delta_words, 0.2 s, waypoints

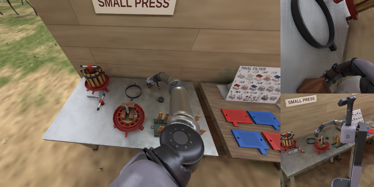R 93 672 631, 10 95 29, -95 0 32, 26, tips 13 19 105, 20 57 106, 6 58 106, -8 34 55. Base. Head -40 52. Camera 712, 0 79 61, 100 0 0

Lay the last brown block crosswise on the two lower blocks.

R right 0 close 16t500502500i500496500m500496500r500500500 B500500500
